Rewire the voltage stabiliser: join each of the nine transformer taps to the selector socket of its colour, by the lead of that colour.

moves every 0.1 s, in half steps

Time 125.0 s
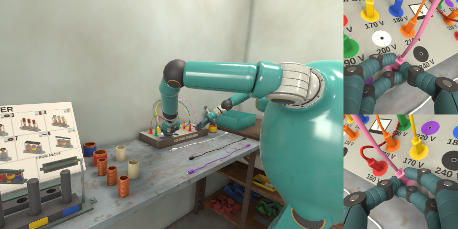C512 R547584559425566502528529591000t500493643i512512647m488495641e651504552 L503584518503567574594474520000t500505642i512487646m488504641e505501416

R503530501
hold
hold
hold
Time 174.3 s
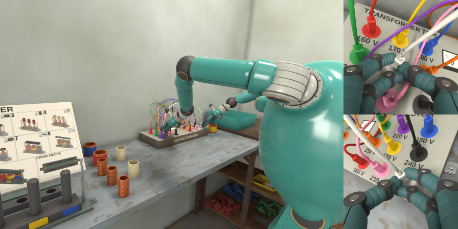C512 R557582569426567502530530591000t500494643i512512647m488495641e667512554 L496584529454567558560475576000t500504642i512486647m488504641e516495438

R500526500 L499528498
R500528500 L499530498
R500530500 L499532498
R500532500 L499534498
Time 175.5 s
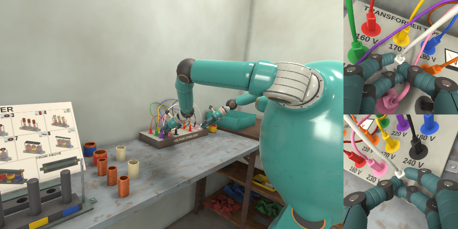C512 R556584569424565503529530591000t500494643i512512647m488495641e666514554 L496586529454566559561476576000t500504641i512486647m488505641e516498439

hold
hold
hold
hold
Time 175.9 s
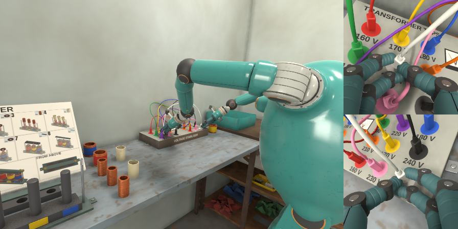C512 R556584569424566503529530591000t500494643i512512647m488495641e666514554 L496585529454566559561476576000t500504641i512486647m488505641e516498439

hold
R503518501 L498520496
R503512501 L498512496
R503506501 L499506498
R503502501 L499502498
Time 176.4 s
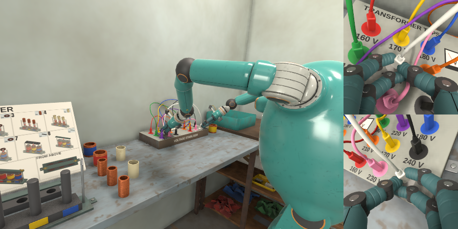C512 R556583568425566502529530591000t500494643i512512647m488495641e666513554 L496585529454567558560476576000t500504641i512486647m488505641e516497439

R503498501 L498498496
R503496501 L498496496
hold
hold
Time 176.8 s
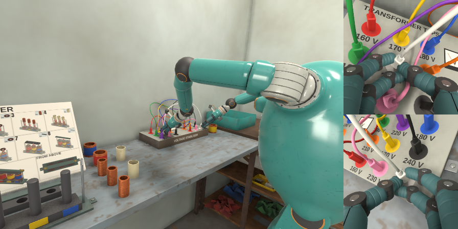C512 R557583569426567502530530591000t500494643i512513648m488495641e667513554 L496585529455568558560475576000t500504641i512486647m488505641e515496438

hold
R503510501 L499510498e505506504
R503520501t500522486i500474487m500489493 L499520498t500474482m500514490
Rt500508496i500491497m500496498 L500518496t500482489i500524488m500506495
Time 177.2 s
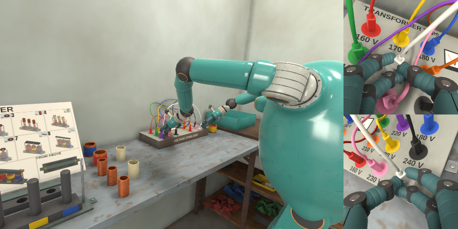C512 R556583569425567502529530591000t500495642i512513648m488495641e666513554 L496585529454567558560475576000t500504641i512486647m488505641e516496439

R504514498t500499500i500501500m500501500 L501514497t500499499i500510495m500491502
R502510499t500498500i500502500m500502500 L501510497t500512504i500499499m500480505
R502508499t500498500i500504500m500503500 L501508497t500514504i500498499m500481505
R500502500t500497500i500504500m500504500 L499504498t500515504
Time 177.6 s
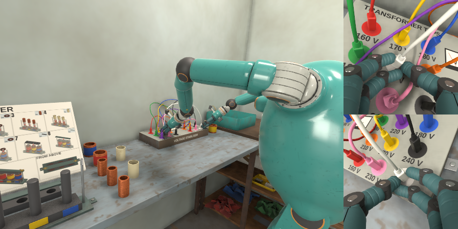C512 R557584569426567502530530591000t500491643i512516648m488498641e667514554 L496585529455568558560475576006t500512644i512484647m488494643e516496439

R500496500t500495501i500504499m500513503 Lt500511503m500487504
Rt500494502i500501499m500515505 L496502497500500500500t500508502m500488504
R502496499t500494502i500499499m500514504 L498500496m500488504
R508488498e507484501 L502496492t500502500m500489503
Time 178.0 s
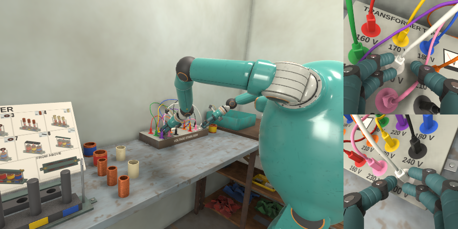C512 R557583569426567502530530591012t500486645i512518647m488511645e667513554 L496584529455568558561475576021t500523647i512483647m488486646e516495439

R518474495t500497501m500506502e519470501 L507490487t500499500m500490503
R528452485500504500500 L512476480t500496499
R534438475499510498500i500499500 L518464475t500495499i500499500m500501500
R524442469499516498500e535462497 L518464475t500496499m500505499
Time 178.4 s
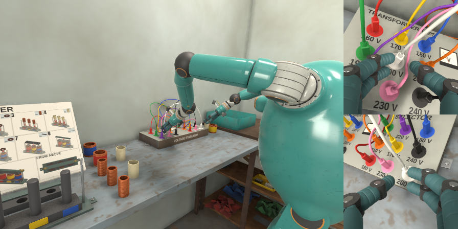C512 R562573566426567505533530590017t500483646i512517647m488516647e673502554 L498579525454568558560475576023t500520646i512484646m488477648e514490435

R510460468497522499500e526498498 L518472479m500506498
R498470467497526499500e515518499 L516476483m500504499
R488468464500532500500e498530501 L517470482
R478470459500534500500e479540502 L517468477
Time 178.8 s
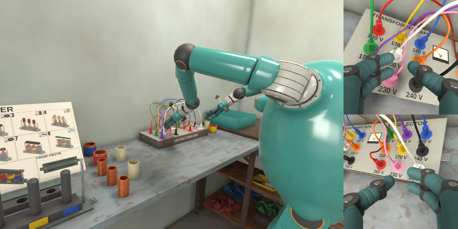C512 R563565559429568518549530582016t500483646i512517647m488516647e676504554 L502572521455567558560475576018t500518646i512483646m488483647e513484431

R469476458500536500500e460564501 L518468475
R461480460501534502500e443604491 L519464476
R451490463500536500500e421638474 L523464474e502462478
R444496471499536498500e400640456 L523460472e503460476
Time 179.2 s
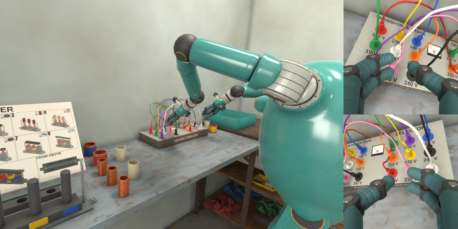C512 R555560550435568535568530567016t500483646i512517647m488516647e664525552 L506565515455568558560475576018t500518646i512483646m488483647e513477427

R434498483500536500500e390608445 L525450466e504456469
R430508492500532500500e393574443 L528452463e504458469
R442510501500520500500e421548454 L523460470e504466473
R460508510e453532466 L517472480e503476480
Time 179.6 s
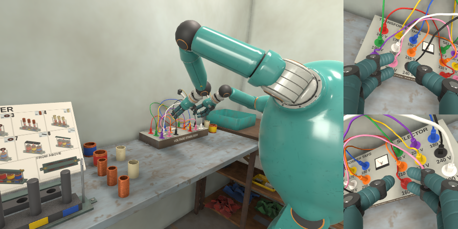C512 R541560549444568547581531551016t500483646i512517647m488516647e643542541 L512554508455567558560475576018t500518646i512483646m488483647e514468420

R481508512502502499500e480516483 L509488491e502490490
Re494504494 Le501496497
hold
hold
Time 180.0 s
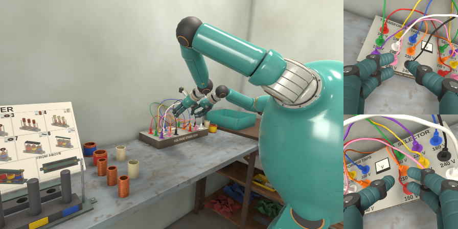C512 R539561550445568548581530550016t500483646i512517647m488516647e641544538 L513552507455568558561476576018t500518646i512483646m488483647e514467419

hold
hold
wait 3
R492502506
R482506517e485510490
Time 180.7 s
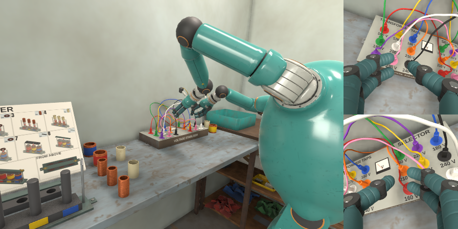C512 R538561551445568548581530550016t500483646i512517647m488516647e640544538 L513552507455568558560476576018t500518646i512483646m488483647e514467419

R470510525e473522476
R460516532e466528466
R457516534500498500500e462522462
R457524534e463512470
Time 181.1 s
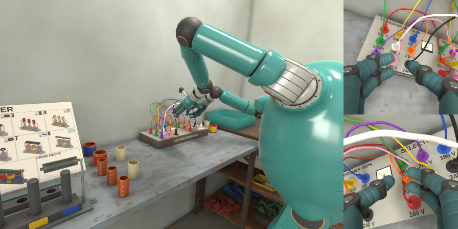C512 R530564557445568548581530550016t500483646i512517647m488516647e633549532 L513552507455568558560476576018t500518646i512483646m488483647e514467419

R458530531
R460534530
R463534529
R467538524
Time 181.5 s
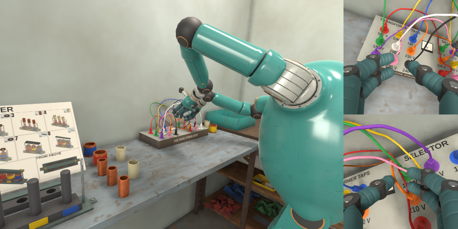C512 R522570564445568548581530551016t500483646i512517647m488516647e627548528 L513552507455568558560476576018t500518646i512483646m488483647e514467419

R474536519502500499500 L500502500
R480532513
R490526510
R496518505
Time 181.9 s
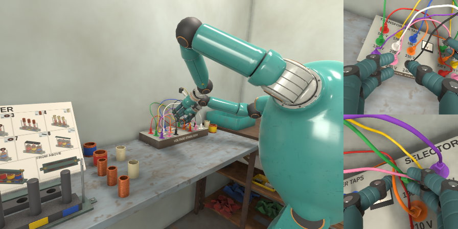C512 R517577567445568548581529551016t500483646i512517647m488516647e623547526 L513553507455568558560476576018t500518646i512483646m488483647e514467419

hold
hold
Rt500504500i500495500m500496500
Rt500505500i500494500m500495500
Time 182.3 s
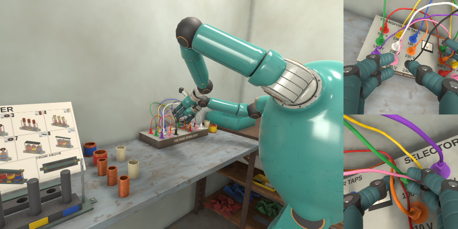C512 R517578567445568548581529551016t500483646i512516647m488516647e622547525 L513553507455568558560476576018t500518646i512483646m488483647e514467419

R498502501t500505500i500494500m500494500
Rt500505500i500494500m500494500
Rt500505500i500493500m500494500
Rt500505500i500493499m500499499
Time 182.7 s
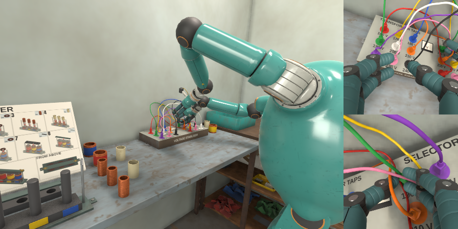C512 R517578567445568548581529551004t500490646i512510648m488511648e622547525 L513553507455568558560476576018t500518646i512483646m488483647e514467419

Rt500505500i500498499m500500499
Rt500506500
Rt500506500
Rt500502499i500497499m500498499
